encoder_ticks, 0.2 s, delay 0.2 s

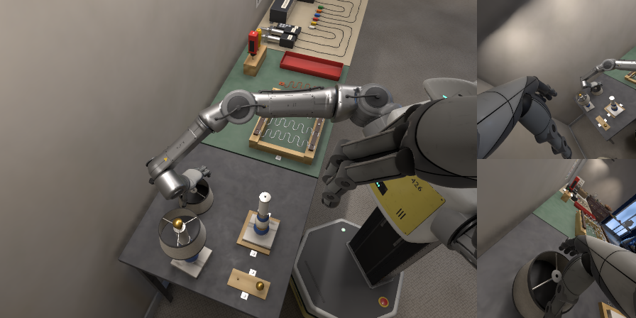R joints 84 41 -120 48 -71 90 -27, 653 -367 839, 0 0 -100, -72 -70 0, 104, tips 7 -26 125, 25 127 126, 6 127 126, -11 129 122. L joints 143 56 -62 50 119 -114 6, 485 203 1665, 0 1 -100, -70 71 0, 104, tips 9 10 133, 25 -112 135, 6 -113 135, -11 -113 131. Torso joints 730. Base. Camera 666 278 1915, -17 -55 -82, -95 32 -1
3003,2511,683,2591,1240,3072,1739,104,7,-26,125,25,127,126,6,127,126,-11,129,122,3674,2681,1345,2620,3397,749,2113,104,9,10,133,25,-112,135,6,-113,135,-11,-113,131,730,0,0,2048

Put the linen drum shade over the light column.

2987,2499,684,2573,1237,3063,1736,104,6,-30,123,25,114,134,6,113,135,-11,113,131,3674,2680,1345,2619,3397,749,2112,104,9,10,133,25,-112,135,6,-113,135,-11,-113,131,730,0,0,2048
